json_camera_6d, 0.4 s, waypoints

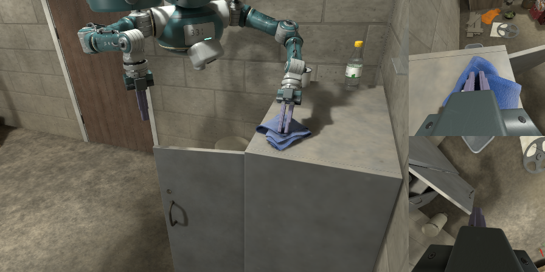R -186 -63 931, 7 87 49, -93 23 -29, 0. L 269 -21 1013, -22 96 -16, -91 -14 39, 11. Camera 1435, -7 -87 -49
{"right": {"position": [-0.186, -0.063, 0.931], "rotation": [0.364, 0.437, -0.823, -0.929, 0.234, -0.287], "gripper": 0.000}, "left": {"position": [0.269, -0.021, 1.013], "rotation": [-0.356, -0.228, -0.906, -0.909, -0.143, 0.392], "gripper": 0.011}}

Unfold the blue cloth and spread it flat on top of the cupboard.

{"right": {"position": [-0.186, -0.063, 0.931], "rotation": [0.364, 0.437, -0.823, -0.929, 0.234, -0.287], "gripper": 0.000}, "left": {"position": [0.266, -0.054, 1.005], "rotation": [-0.369, -0.173, -0.913, -0.906, -0.152, 0.395], "gripper": 0.034}}
